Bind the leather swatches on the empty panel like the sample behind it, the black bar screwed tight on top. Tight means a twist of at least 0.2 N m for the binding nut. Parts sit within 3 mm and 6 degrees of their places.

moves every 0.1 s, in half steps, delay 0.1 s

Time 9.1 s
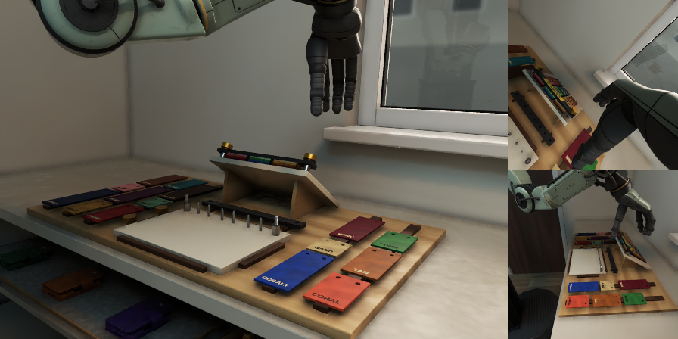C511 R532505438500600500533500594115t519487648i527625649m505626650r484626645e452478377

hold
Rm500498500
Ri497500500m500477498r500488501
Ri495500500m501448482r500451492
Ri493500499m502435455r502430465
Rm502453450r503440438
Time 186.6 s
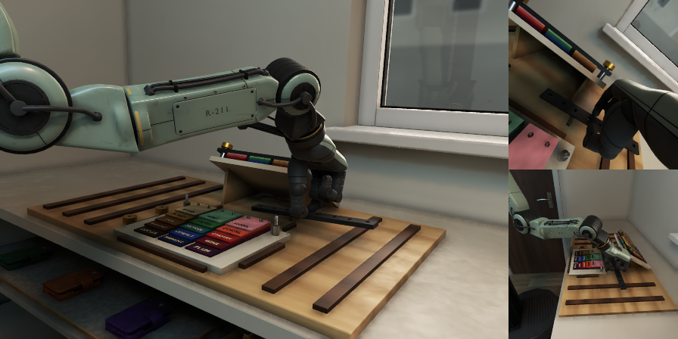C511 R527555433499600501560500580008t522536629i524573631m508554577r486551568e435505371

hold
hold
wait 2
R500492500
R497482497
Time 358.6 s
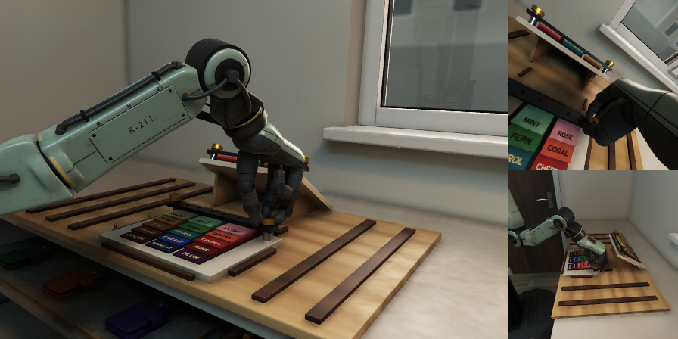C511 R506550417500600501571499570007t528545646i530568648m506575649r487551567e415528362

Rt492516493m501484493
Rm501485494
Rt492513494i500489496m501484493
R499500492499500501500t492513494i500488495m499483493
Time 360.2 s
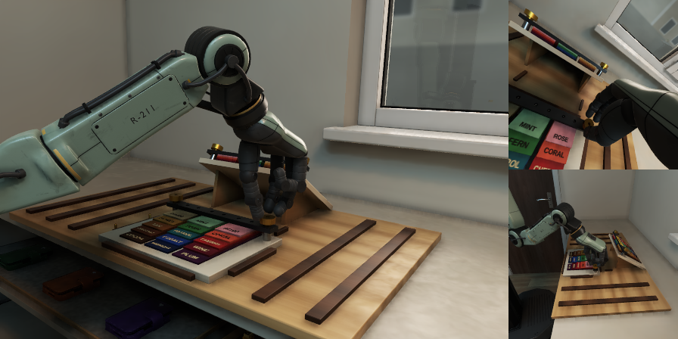C511 R507546416500600500573500568021t517534649i531574650m508574649r487549579e417527362

hold
hold
hold
hold
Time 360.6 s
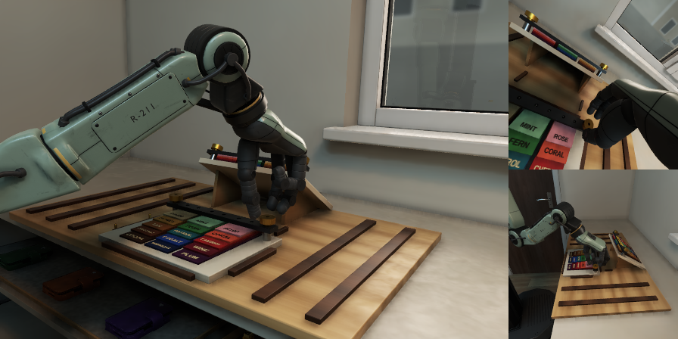C511 R507545416500600500573500568032t519531649i531581650m508582650r487549579e417527363

hold
R492496506
R484494512
R471494520
R461494527500498500500
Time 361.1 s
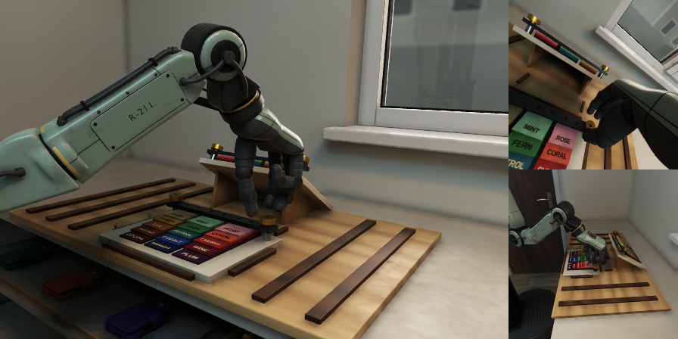C511 R505545417500600500573500569032t519531649i531581650m508582650r487549580e416527363

R448496537500494500500
R440498543500492500500
R434500548500490500500
R427500553501488501500
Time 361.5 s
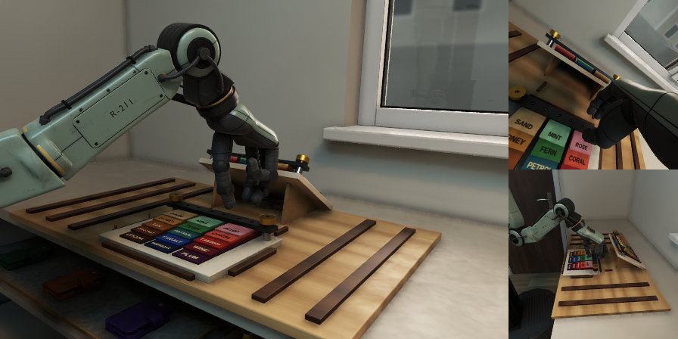C511 R494544425500600500570500571032t519531649i531581650m508582650r487549580e411528363

R425500554501486501500
R427500553500486500500
R431500551499488501500
R438502546500490503500
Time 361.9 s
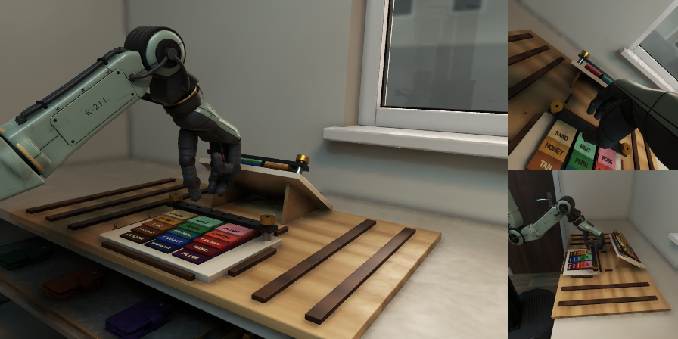C511 R478544437501600500563500578032t519531649i531581650m508582650r487549580e405529363

R450504539501494501500
R461506529501496501500
R470506522
R480506514
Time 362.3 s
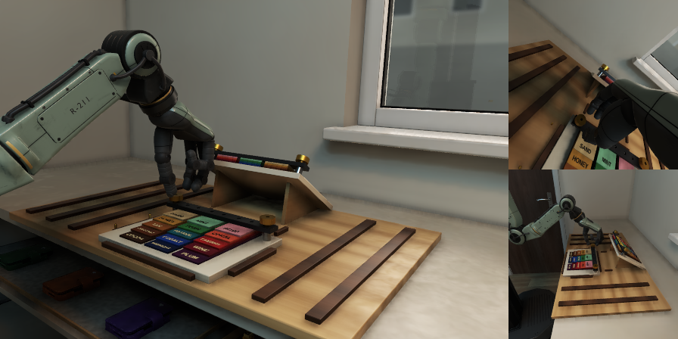C511 R466545445500600500559500581032t519531649i531581650m508582650r487549580e402529363

R488504508
R493502505
hold
hold
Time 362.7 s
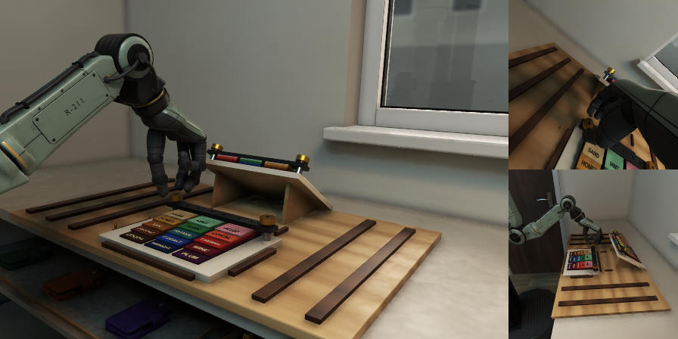C511 R463545448500600500559500581032t519531649i531581650m508582650r487549580e401530363

hold
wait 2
R503506500
R504512498t500501500i500499500m500499500
R503514500
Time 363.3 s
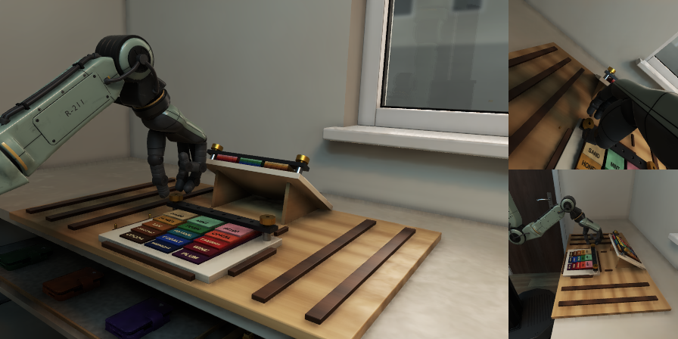C511 R463546448499600500559500581032t519531649i531581650m508582650r487549580e401530363

R500514500t500502499i500498500
R500512500m500498500
R500510500t500503500i500498500
R500506500t500501500i500499500m499500500
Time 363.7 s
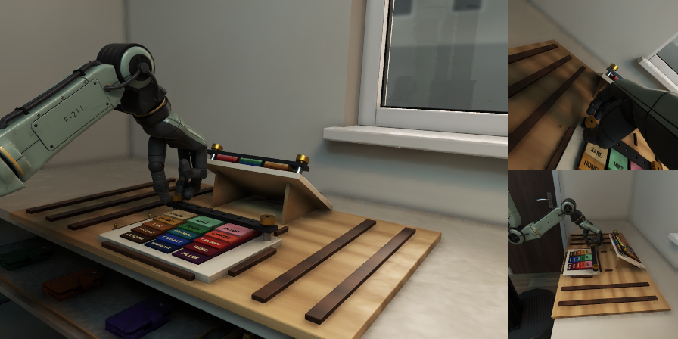C511 R464549448499600500559500581028t520533648i531580650m508581650r487549580e400530362

Rt500508499i499496499m500497499r500500499
Rt500501500i500499500m500499500r500499500
R500500500t500503500i500496500m500496500
Rt500498500i500496500m500496500r500500501
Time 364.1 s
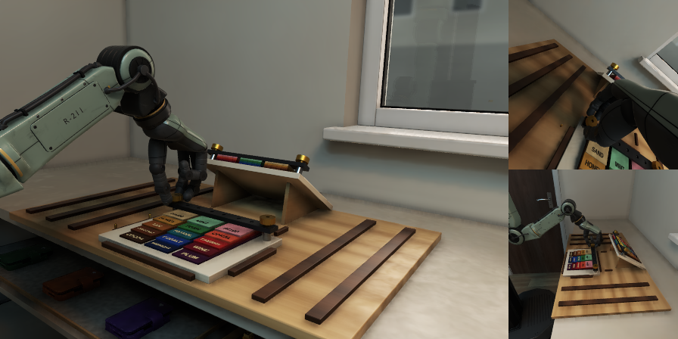C511 R464550448499600500559500581023t520536648i531577650m508579649r487548579e400530361

Rt500498500i500495500m500496500
Rt499500500i500499500m500501500
Rt501514497i499494498m500495498r500500498
Rt503527491i498488495m499489495r500500496
Rt503529490i498486495m499487495
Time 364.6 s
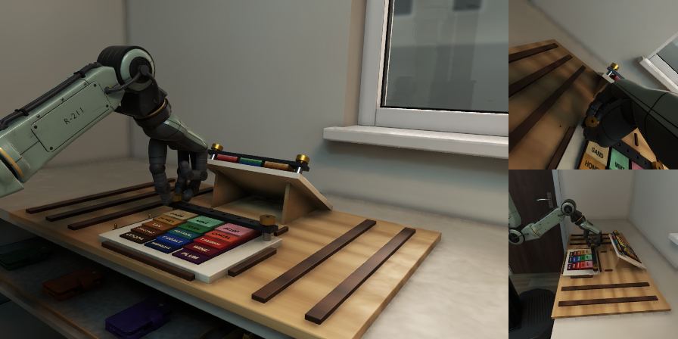C511 R464550448499600500559500581019t519537648i531574650m508576649r487548580e400530361

Rt503525491r500500496
Rt503522492i498488496m500490496r500500497
Rr500500497
Rr500500497
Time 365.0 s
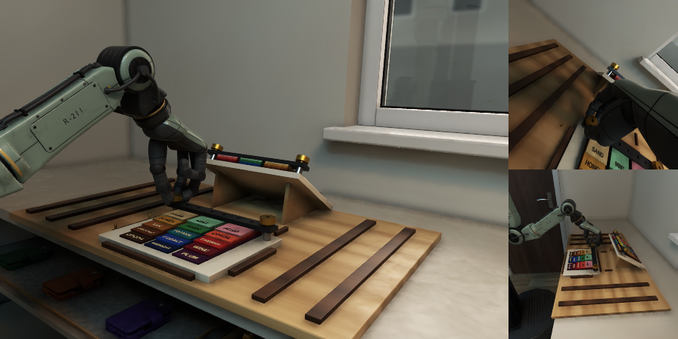C511 R464550448499600500559500581015t519539648i531573649m507574649r487548574e400530361

hold
Rr500501497
hold
Rr500501497
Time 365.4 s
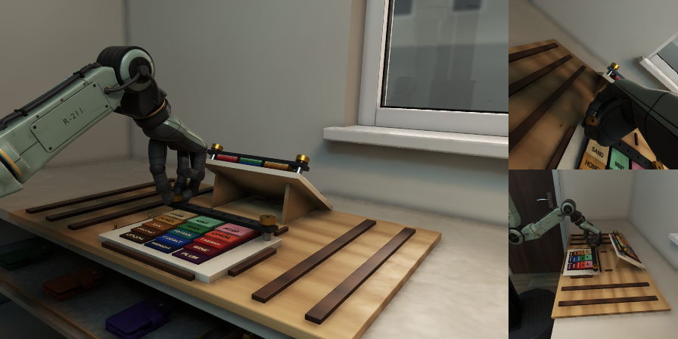C511 R464550448500600500559500581016t519539648i531573649m507574649r487549571e400530361

hold
Rr500501498
hold
hold
Rr500501499
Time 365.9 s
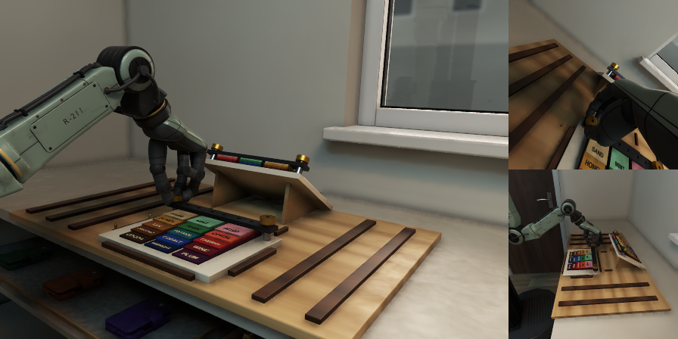C511 R464550448500600500559500581016t519539648i531573649m507574649r487551567e400530361

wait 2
R500500500500508500500
R499500501500516500500
R499500501500522500500
R499500501500526500500
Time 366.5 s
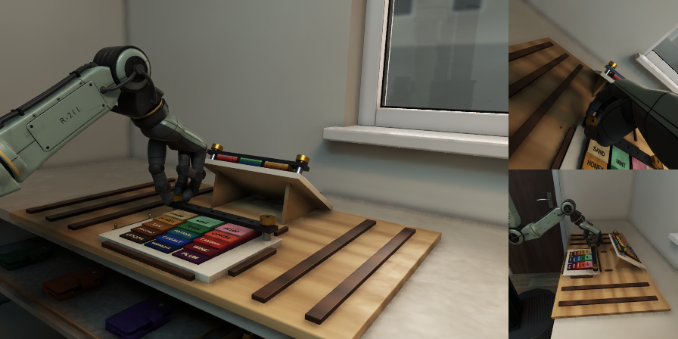C511 R463550448500600500565500576016t519539648i531573649m507574649r487551567e400530361

R499500501500528500500
R500500500500526500500t505526491i497488496m500487495
R500500500500516500500t504528489i497487495m500484493
R501500499t505532487i497486495m499482492
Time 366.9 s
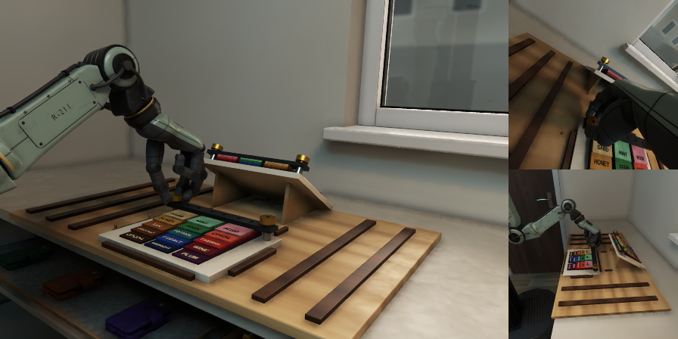C511 R463550448500600501578500563016t518539648i531571649m508577650r487551567e399530361

hold
hold
Rt507531487
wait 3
R500500500500500500500
hold
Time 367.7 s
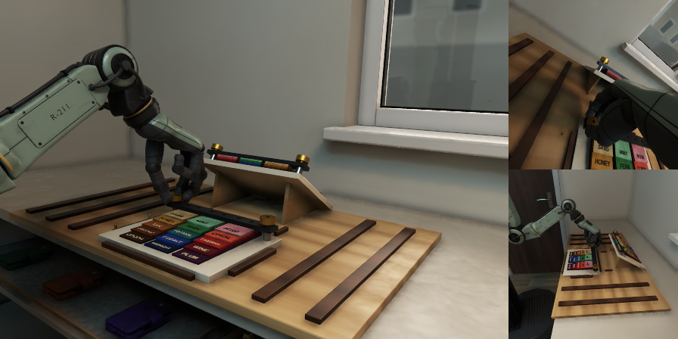C511 R463550448500600501578499562015t518540648i531571649m508577650r487551567e399530361

hold
hold
R500500500500500500500
Ri498487495m499481491
hold
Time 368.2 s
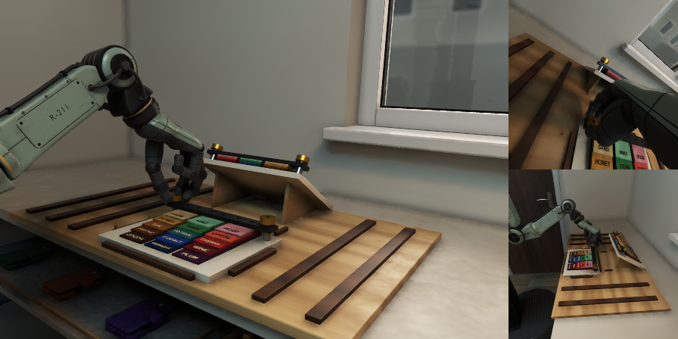C511 R463550448501600502578499563015t518540647i530571649m508577650r487551567e398530361

hold
Rt505522493i498492497m499486494
Rt501507498i499498499m500496498
Rt500499500i500501500m500501500
Ri500501500
Ri500501500m500501500
Rt500500499m500501500
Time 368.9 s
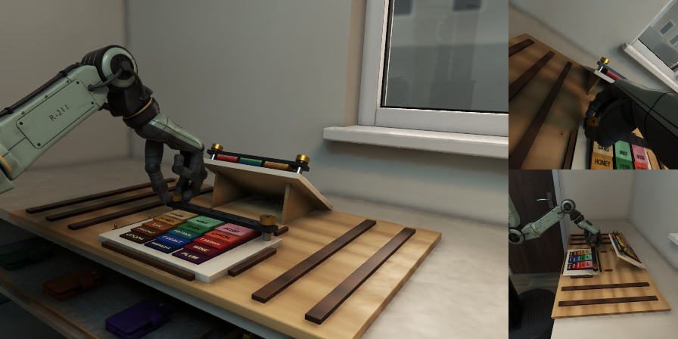C511 R463550448500600502578499563018t518538648i531572649m508578650r487551567e398530361

Rt500497500i500503500m500504500
Rt501494500i500507500m500506500r500499504
Rt502494501i499509501m500504500r500497507
Rt502497501i499506501m501500500r500498509
Ri500502501m500497500r500498507
